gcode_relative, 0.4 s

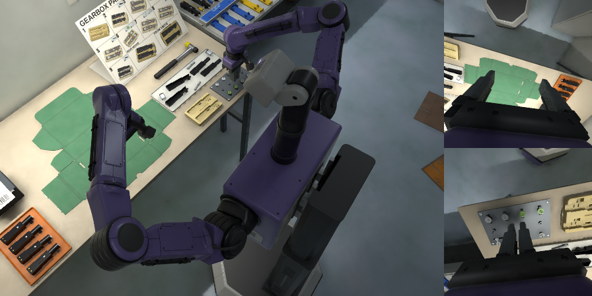R 448 -376 53, 0 0 -100, 11 99 0, 11. L 427 190 310, 0 0 -100, 0 100 0, 94. Base. Camera -108 499 1260, 29 -41 -86, -82 -57 0

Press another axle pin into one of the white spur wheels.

T1 G91 G1 X10.9 Y-15.2 Z-5.2
